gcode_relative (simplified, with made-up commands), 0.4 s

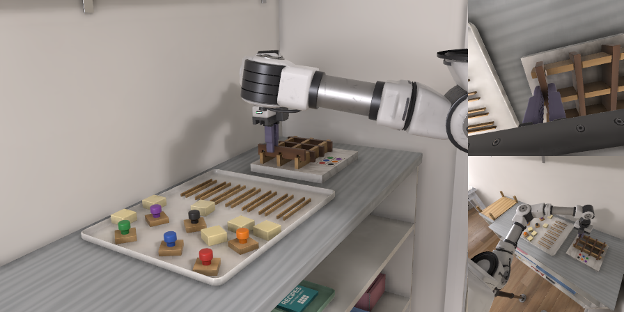R 748 -250 67, 0 0 -100, -8 -100 0, 9. Base. Camera 168 886 435, 50 -81 -29, -86 -51 -6

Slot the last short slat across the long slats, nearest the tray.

G91 G1 X-0.3 Y-0.1 Z-15.2 A0.0 B0.0 C0.0 S0.0
